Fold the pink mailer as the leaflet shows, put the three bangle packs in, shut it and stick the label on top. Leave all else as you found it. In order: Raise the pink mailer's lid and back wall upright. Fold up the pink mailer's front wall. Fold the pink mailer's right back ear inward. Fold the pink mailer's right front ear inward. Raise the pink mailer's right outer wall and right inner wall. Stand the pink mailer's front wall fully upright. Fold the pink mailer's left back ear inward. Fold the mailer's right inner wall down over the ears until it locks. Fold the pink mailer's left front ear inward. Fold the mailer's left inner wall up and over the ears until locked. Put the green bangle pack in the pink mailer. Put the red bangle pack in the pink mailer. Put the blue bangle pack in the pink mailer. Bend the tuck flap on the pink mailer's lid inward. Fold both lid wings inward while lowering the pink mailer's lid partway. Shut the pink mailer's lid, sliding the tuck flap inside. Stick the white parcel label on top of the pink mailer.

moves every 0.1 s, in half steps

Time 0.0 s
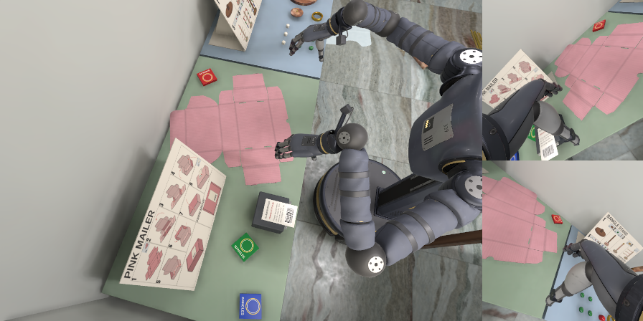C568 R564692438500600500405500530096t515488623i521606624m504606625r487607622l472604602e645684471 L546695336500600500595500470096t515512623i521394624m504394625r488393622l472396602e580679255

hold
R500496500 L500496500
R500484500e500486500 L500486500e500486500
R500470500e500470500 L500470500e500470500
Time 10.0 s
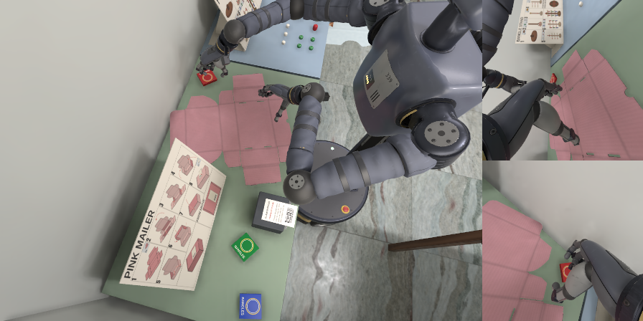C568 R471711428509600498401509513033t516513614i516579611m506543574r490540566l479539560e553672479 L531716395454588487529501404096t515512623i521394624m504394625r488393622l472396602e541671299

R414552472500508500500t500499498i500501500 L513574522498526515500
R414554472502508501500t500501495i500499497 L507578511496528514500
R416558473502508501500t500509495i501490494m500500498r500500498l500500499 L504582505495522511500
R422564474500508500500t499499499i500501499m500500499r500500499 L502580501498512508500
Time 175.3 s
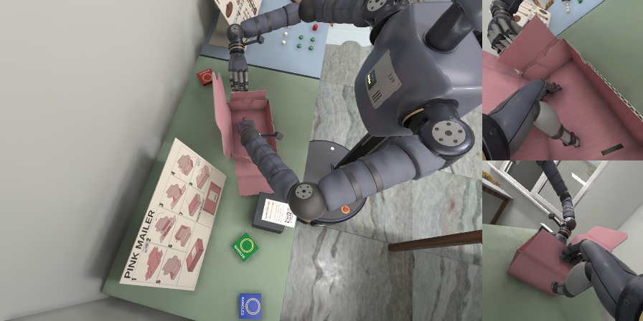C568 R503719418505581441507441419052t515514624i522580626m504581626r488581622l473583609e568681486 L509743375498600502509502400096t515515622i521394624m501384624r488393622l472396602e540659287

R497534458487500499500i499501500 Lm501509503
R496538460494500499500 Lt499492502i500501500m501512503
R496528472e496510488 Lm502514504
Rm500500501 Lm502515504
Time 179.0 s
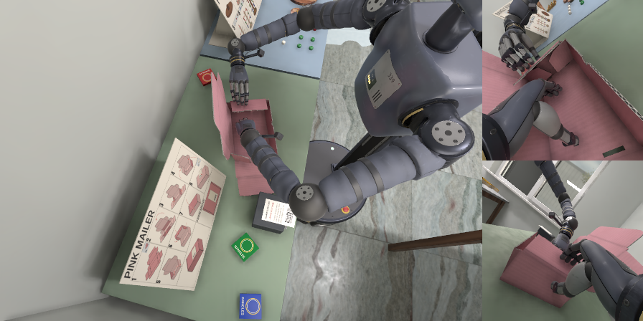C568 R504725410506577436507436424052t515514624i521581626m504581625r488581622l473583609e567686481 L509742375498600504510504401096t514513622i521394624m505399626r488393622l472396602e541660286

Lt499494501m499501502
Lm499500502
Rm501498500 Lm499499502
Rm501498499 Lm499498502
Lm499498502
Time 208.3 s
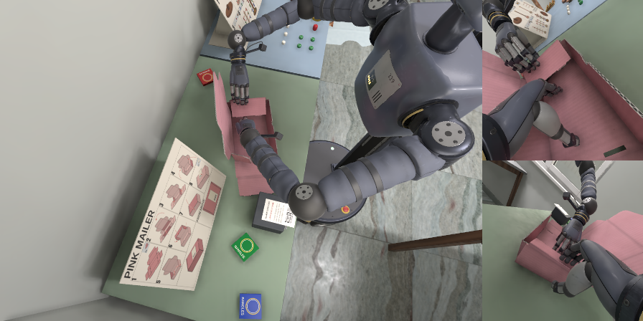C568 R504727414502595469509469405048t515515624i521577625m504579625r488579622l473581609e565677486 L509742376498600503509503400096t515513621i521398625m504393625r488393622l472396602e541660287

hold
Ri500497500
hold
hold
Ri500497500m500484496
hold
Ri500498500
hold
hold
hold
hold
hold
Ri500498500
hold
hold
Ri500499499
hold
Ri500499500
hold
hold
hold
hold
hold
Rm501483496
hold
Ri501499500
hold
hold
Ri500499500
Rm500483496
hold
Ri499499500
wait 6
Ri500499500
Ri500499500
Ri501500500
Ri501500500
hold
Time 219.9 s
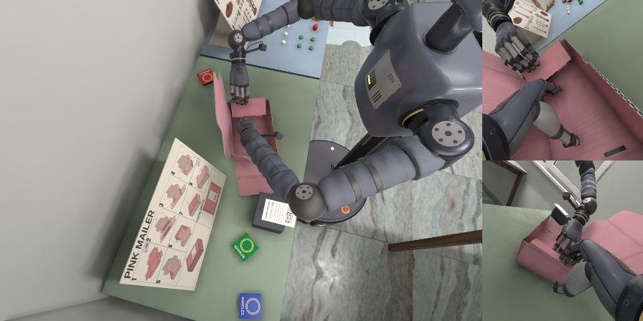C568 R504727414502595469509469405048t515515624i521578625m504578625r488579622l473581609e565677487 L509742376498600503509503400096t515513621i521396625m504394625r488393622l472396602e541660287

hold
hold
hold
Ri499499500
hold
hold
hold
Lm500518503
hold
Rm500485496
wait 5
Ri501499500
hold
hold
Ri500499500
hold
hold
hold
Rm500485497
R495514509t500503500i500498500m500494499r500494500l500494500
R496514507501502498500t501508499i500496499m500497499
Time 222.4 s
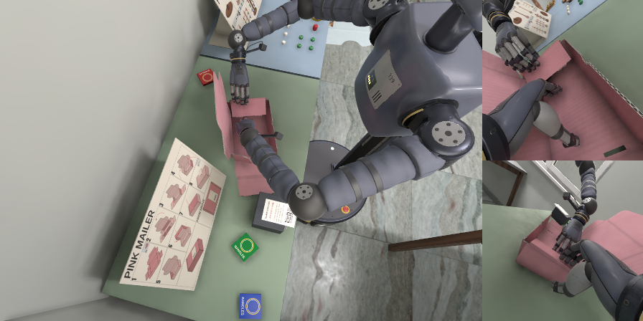C568 R504727414502595469509469405048t515516624i521578625m504579625r488578622l473579609e565677487 L509742376498600503509503400096t515513621i521396625m504394625r488393622l472396602e541660287

R495514504498502499500r500495500
R496514500497500498500m500497500r500499500
R495512497497500498500r500499500 L506534490
R495512497495500497500r500499500 L506518490
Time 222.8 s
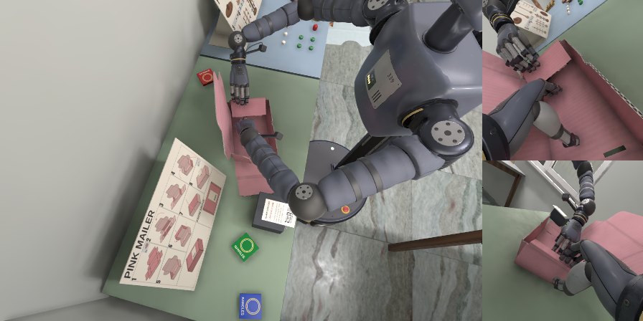C568 R504727414502594466509465407039t516523623i521576625m504578625r488574622l473575609e565678486 L509742376498600503509503400096t516512622i521396625m503394626r488393622l472396602e541660287

R496512495495500497500 L506498490
R497508493494500499500 L503482490
R500506493494500499500 L501462491495494497500t498502501m501509501
R500504493491500499500t500502500i499496500m500497500r500499500l499497500 L503442495498484499500t497503501m500490499e491434488
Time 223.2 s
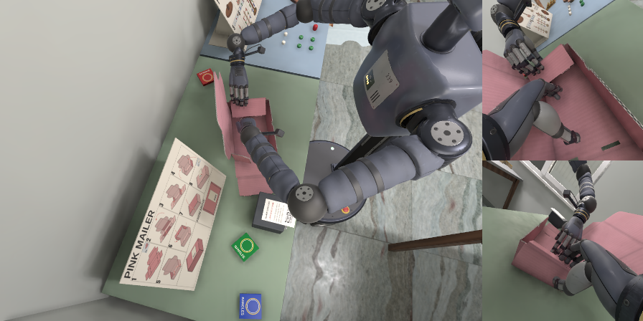C568 R503728412504592461509460409038t516523623i521575624m504576625r488573622l473575609e566680485 L510736374500600501513501401092t517511623i521396625m504410628r488393622l472396602e540655285

R501504494493502500500 L505434496497476501500t497503500m500485497e492420486
R503504499t500503500r500499500 L505432499498474499500m500486497e496432491
R502504501498500499500i500497500m500498500l500498500 L505444496500470500500
Rt499502500m500498500r500499500 L506466490500466500500
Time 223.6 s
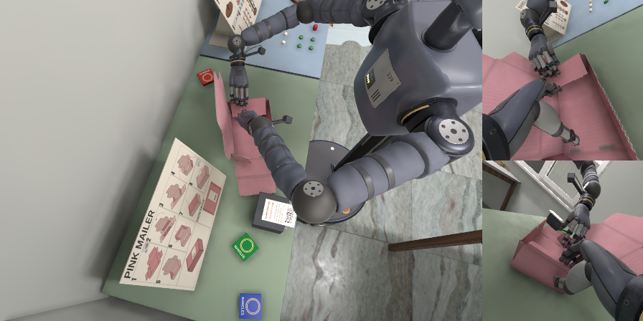C568 R503728411504590457508457410032t516526623i521572625m504574625r488572622l472571609e566680485 L511723373499600500533500406096t515512623i521396625m504394625r488393622l472396602e539640282

Rt499502500i500497500m500497500l500498500 L509482489501464498500
Ri500497500 L508486491502464501500
Rt500502500i500497500m500497500r500499500l500498500 L508488491502464501500
Ri500497500 L509488489502464501500e511522481
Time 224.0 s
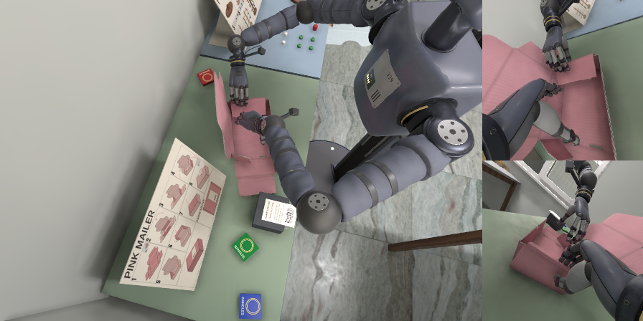C568 R503728411504590457508457410028t515528623i521571625m504572625r488571622l472569609e566680484 L513719370499600501558502418096t515512623i521396625m504394625r488393622l472396602e542642277

L507490485501464503500
Rr500499500 L508494484499464502500
L508496484500464500500
L508498484502464501500
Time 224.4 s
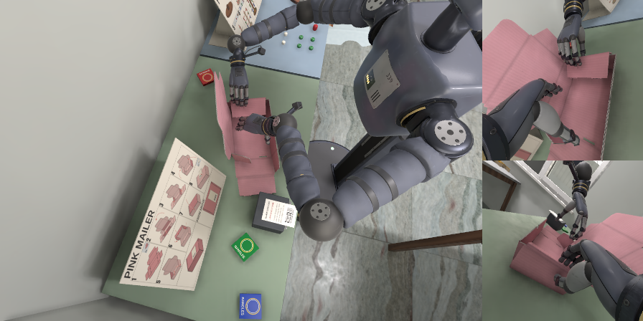C568 R503728411504590457508457410028t515528623i521570625m504572625r488570622l472569609e566681485 L515717367497600501578503437096t515512623i521396625m504394625r488393622l472396602e545647273

Rr500499500 L509502482502464501500
L509504482501464503500
L507504481499464502500e500514504
L509504482500464500500
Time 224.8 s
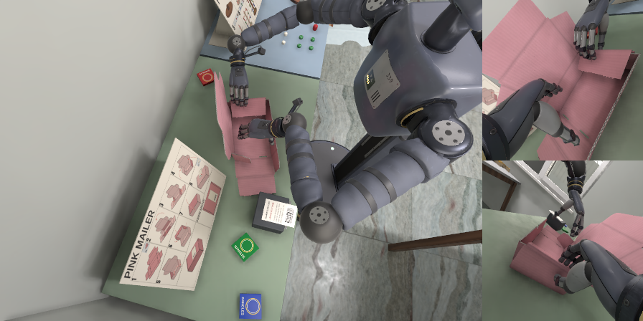C568 R503728411504590457508457410028t515528623i521570625m504572625r488570622l472569609e566681485 L516718362496600501592504461096t515512623i521396625m504394625r488393622l472396602e546652273

L508502484502466501500
L506504483499466502500
Rr500499500 L507504481499464502500
L509504482502464501500
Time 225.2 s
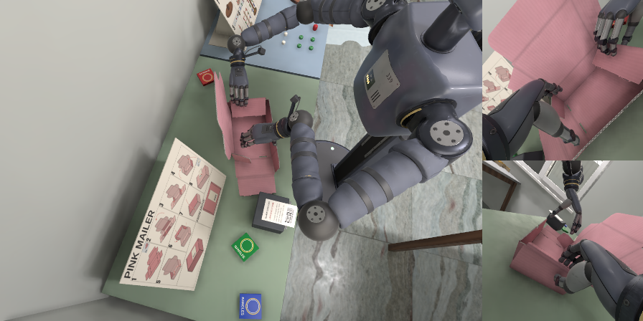C568 R503728411504590457508457410027t515528623i521570625m504571625r488569622l472569609e566681485 L518718358494600500599506488096t515512623i521396625m504394625r488393622l472396602e546657275

L508506484500464500500e495516516
L506504483499464502500
Rt500502500i500496500m500497500l500498500 L506504483499466502500
L508504484502466501500
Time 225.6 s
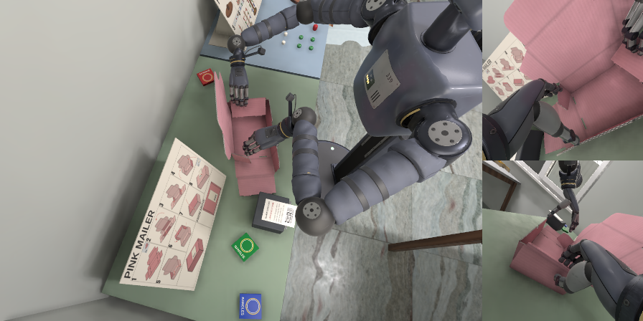C568 R503728411504590457508457410027t515529623i521570625m504571625r488569622l472568609e566681485 L519719355493600499599507511096t515512623i521396625m504394625r488393622l472396602e545661278

Rm500497499 L507502485500472500500
L502502492499486502500
Rt500502499i500495499m500496499r500499500l500499500
Rt500502500l500498500
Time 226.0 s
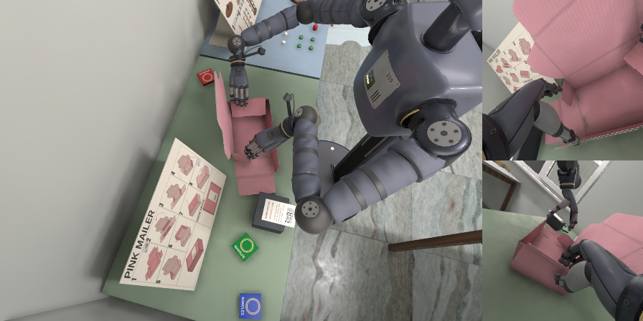C568 R503728411504590457508457410022t516531623i521568625m504569625r488568622l472567609e566681485 L520720353493600499597508524096t515512623i521396625m504394625r488393622l472396602e546664279

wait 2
Li500498499
Rr500499500 Lt500504499i500493497m500497499r500499499
Lt497512494i500485492m500490494r500494496l500497498
Lt501519488i500478487m500486491r500487492l500493495
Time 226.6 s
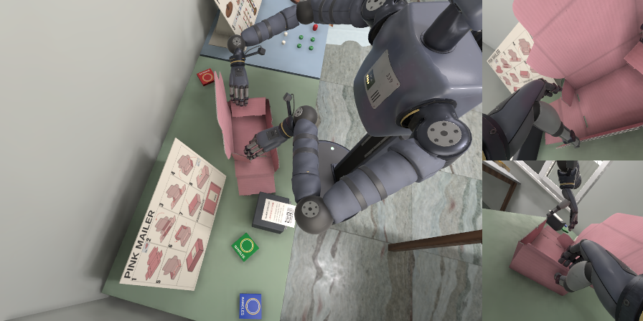C568 R503728411504590457508457410022t516532623i521568625m504569625r488567622l472565609e566681485 L520720353493600499597508524096t514518621i521392623m504390623r488392620l472395602e546664279

Lt502518487i500479485m500480486r500480486l498485488
Lt501512489m500486489r500486490l498484486
Lt501506495i501493492m500491493
L500500500t499502498r500495495
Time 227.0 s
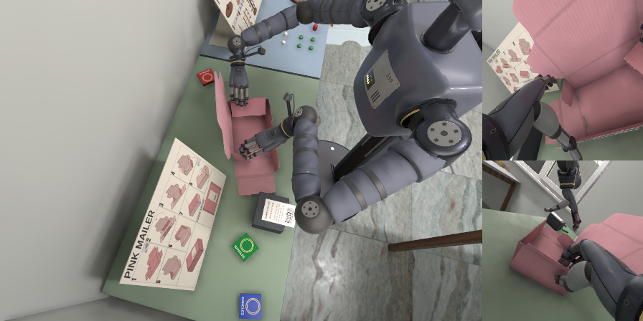C568 R503728411504590457508457410022t516532623i521568625m504569625r488567622l472565609e566681485 L520720353493600499597508524096t516536607i521371609m504371609r487373608l470379588e546664279

Ri500497500 Lt498500499l499496495
L499508502t499499499i500503501m500501500r500500501l500499499
L497532505t500495503i500506504m500503501r500502502e499510509
Rm500499500 L496550507t501498502i500501501m500501500e502518513
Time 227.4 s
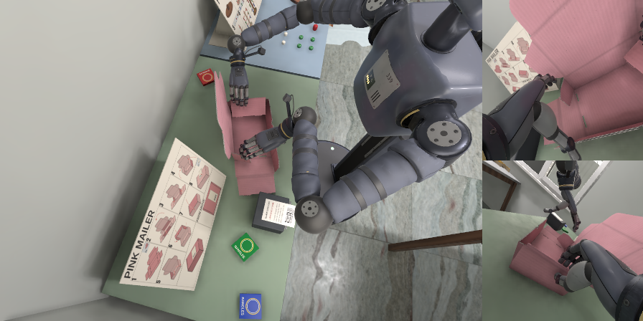C568 R504728411504590457508457410022t516532623i521568625m504568625r488567622l472565609e566681485 L520723353493600499597507524096t515535607i521373609m504371609r487371607l470377586e546665280

Rt500498500i500498500 L498542503t500494505i500503502m500502501
Rt500497500i500499500 L500526500t500502499i500499499m500499500
Rt500496501 Lt500498501i500502501m500500501
Rt500496501i500499500r499501500l500505500 Lt500502498i500499499m500500501
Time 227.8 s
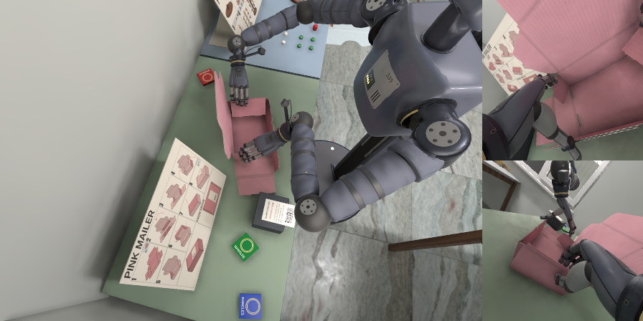C568 R503728411504590458508457410025t515529624i521568626m504569625r488567622l472565609e566681485 L520729354493600498597508524096t515533609i521374610m504371609r487372607l470377586e546668281

Lt500501500
Rm501498500r500501500 Lm500501501
L500502500i500499500
L499504502500500496500
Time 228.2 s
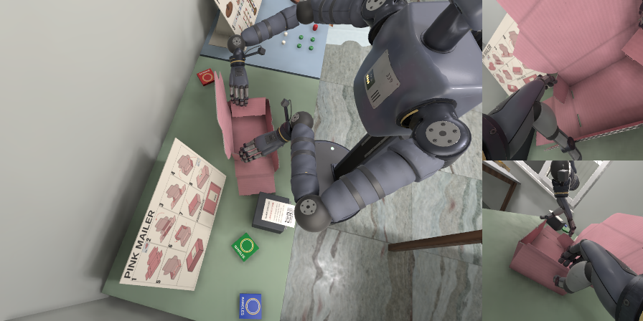C568 R503728411504590457508457410027t515526624i521568626m504569626r488568622l473570609e566681485 L520729354493600499597508524096t515534609i521373609m504372611r487372607l470377586e546668281

Rm500497499 L499506502501500494500t500497503i500503503m500503503r500503503l501503503
Lt500495503i500502501m500502501r500505505l501505505
Ri501498499 L501504498499500497500t500493504i500503502m500502501r500505504
L501504498500500496500m500502500r500504503l501502503
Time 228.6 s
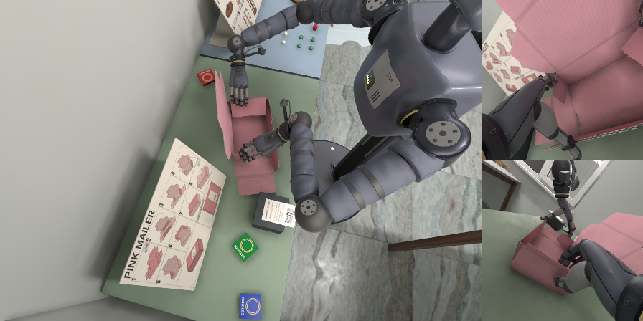C568 R503728411504590457508457410027t515526624i521568625m504568625r488568622l473570609e566681485 L520729354495600499597505524096t515530612i521373610m504374612r488377611l471381590e546668281

L499502497
Rm500497499 L499502497500500496500
Ri500498500 Lt500499501
hold
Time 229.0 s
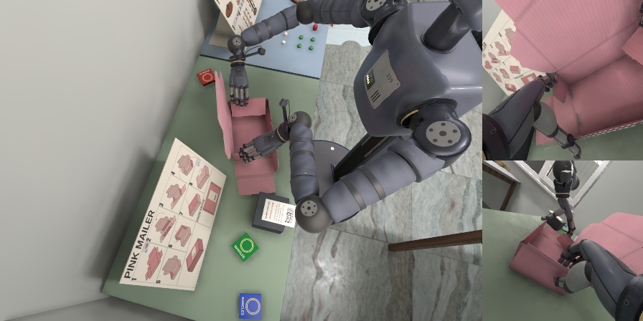C568 R503728411504590457508457410027t515526624i522568625m504568625r488568622l473570609e566681484 L520729354496600500597504524096t515527614i521373610m503375612r488379613l472382592e547667280

Ri499498500
Li499504502m501501501
Lt500498501
L499504502500496496500m501502501
Rm500497500 L500506507500488496500t500499501m500501501
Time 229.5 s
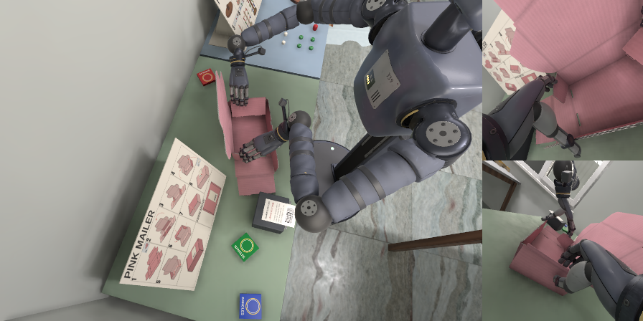C568 R504728411504590457508457410026t515526624i521567625m504567625r488568622l473570609e566681484 L520729354497600500596503526096t515526615i521374610m503375612r488379613l472382592e546667281

Ri500499500 L500508512501480494500
L499508513501480494500t500499501m501501501
L499508513500482496500t500497501i500505503m501503501r500501501l500501501
L500510512500484496500t500496502i500506504
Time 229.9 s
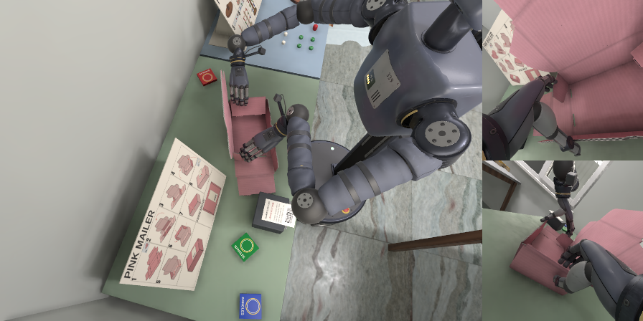C568 R504728411504590458508457410025t515526624i521567625m504566625r488568622l473570609e566681485 L520729357498600500592502538096t515525616i521374610m503375613r488379613l472383592e545671286

Rm500499500 L499510509501486494500t501495503i500507505m501504502r500502501l500502502e495506520
L499510509501486494500t501494503i500508505m501504502r500502501
Ri501500501m500500499 L498512508501486494500i499509505m501505502
Ri501501501 L498514508501488494500t502495502m501504502l500501501
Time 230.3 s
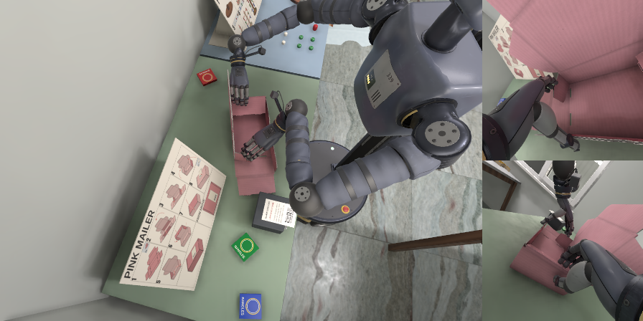C568 R504728411504590458508457410025t515526624i521567625m504566625r488568622l473570609e566681485 L520729359497600500588502548096t514519618i521376612m502378614r488381614l472384594e544672291

Rm500501500 L499514506502490492500r500501501
Lt501503499i500504503m502502501
Ri500500499 Lt501505498r500501501l500501501
Lt500503498m502501501r500501501
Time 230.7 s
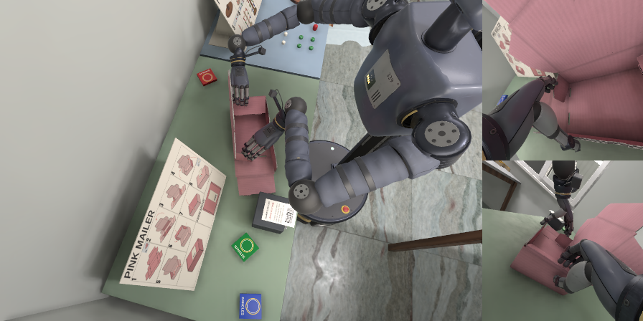C568 R504728412504590458508457410026t515526624i522568626m504567625r488568622l473570609e566681485 L520729360497600500586503551096t515521618i520377613m502379615r488382615l472386595e544673293

Lr500502501l500502501
Lt500499500i501505503m502502501
Ri499499500m500500501 Lt500499501m502503502
L497512498
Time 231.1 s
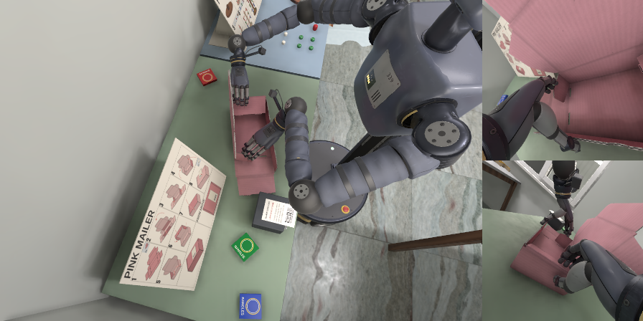C568 R504728412504591458508457410027t515526624i521568625m504568625r488568622l473570609e566681485 L520729360497600500586503552096t515521617i521378613m502379616r488384616l472387596e544673293

L495512497
R496504500503500499500t500501500m500499500r500497500l500497500 L492510498t500498501l500500501
R497506498512500500500t500506499i500497499m500498499r500494500l500494500 Lr500501501
R496508495521500501500t500508498i500496499m500497499 Li500504503
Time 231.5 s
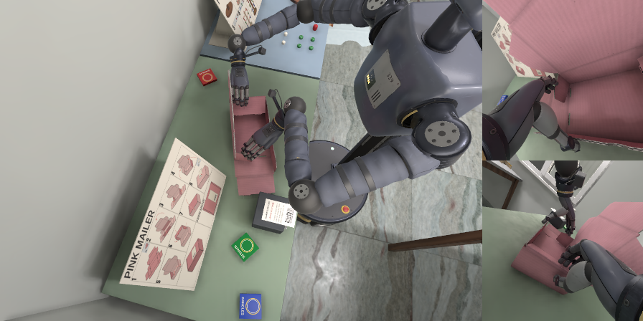C568 R504729411503593463509462408025t515528624i521567625m504568625r488565622l472566609e566680485 L519729360498600500586502552096t515520618i521378614m503380617r488385617l472387596e544673293

R497512493527502502500
R497514493529502501500t500504499i500498499r500499500 Lt501499501i500505503m501502501l500501501
R496516495529500501500t500499500i500499500m500499500r500500499l500501500 Lt501498501
R496516495529500501500t500498501i500501501r500499500e479480496 Lr500501500
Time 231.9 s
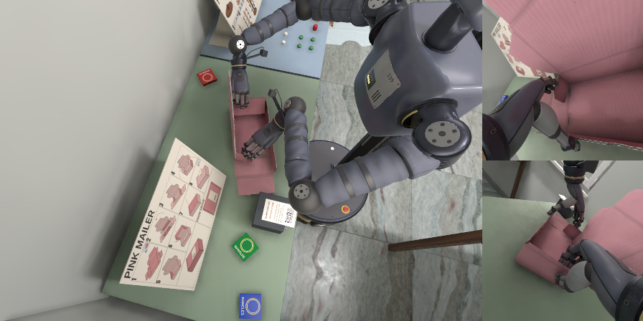C568 R504731411501598483509483402021t515530623i521566625m504566625r488564621l473565609e563677485 L519729360497600500586502552096t515519619i520379614m502380617r488385617l472388597e544673293

R497518493528500500500t501505499i500497500m500498500r500499500l500500501
R497518493526500499500t501513496i500493498m500496498r500498500l500499500 Lm502502501
R498514496516500500500t500497501i500499500m500499500r500502500l500503500
Rt499493502r500503500 Li500505503l500501500
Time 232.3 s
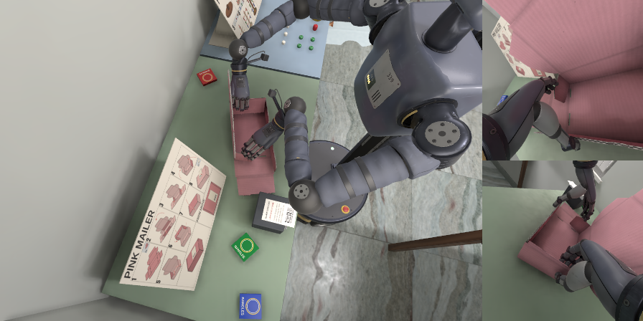C568 R504733410499600497509497400019t515532623i521565625m504565625r488565622l473566609e559674483 L519729360497600500586502551096t515519619i521379614m502381617r488386617l472389597e544673293

Rt499492502m500501501r500503500 Lm501503501r500500501
Rt500497501m500501501r500501500
R497506501501500498500t500502500r500496500l500496500 Lr500501501
R497512498507500500500t501510498i500496499m500498499r500494500l500495500 Lt501500500m502502501l500500501
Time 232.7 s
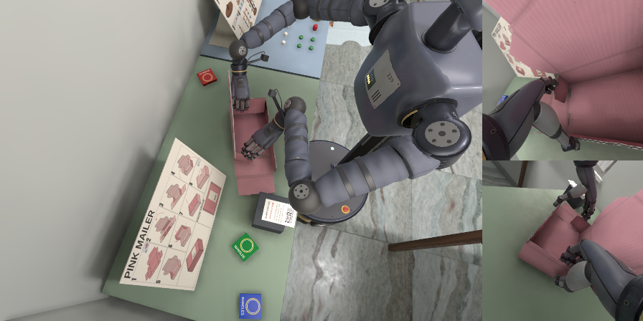C568 R504734410500600498509498400023t515528625i521566625m504567626r488565622l473566609e559674483 L519729360497600500586503551096t515519619i520379615m502381617r488386618l472389597e544673293

R497518498512500500500t502517495i500492498m500495498 Lt501501499i501504502
R496520502510500499500t502522492i500488497m500493498r500496499l500498500 Lt501502499
R496518507t502524490i499487496m500494498r500495498 Lt498501500i500502502m501501501
R496516507501500498500 L498508499t500500501i500501500m500501500
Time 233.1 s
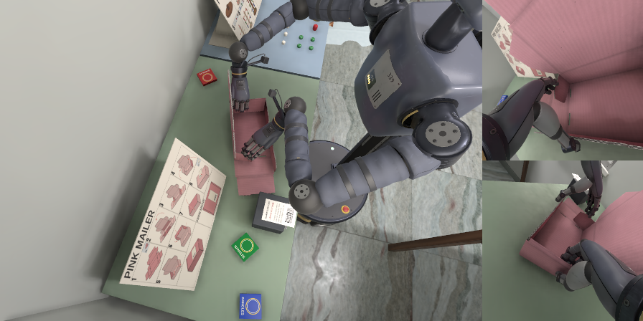C568 R504735411499600503509503400011t515537622i521562624m504563624r487562621l473563609e558674482 L519729360497600500586502551096t514520618i521379615m502380618r488387618l472390598e544673293

R494514506497500498500t502521492i499488496m501495498l500499500 L499502497t500499500i500499499m500499499r500499499l500498499
Rt502519493i500488496m501495498r501496499 L499496497501500494500t499501499i499498498m500498498r500497498l500497497
R495512501496502500500t502518493 L500486500t499503498i499497497m500497497r500496497l500496496
R495512501 L504458500t500507497i500495496m500495496r500492494l499491492e488474497
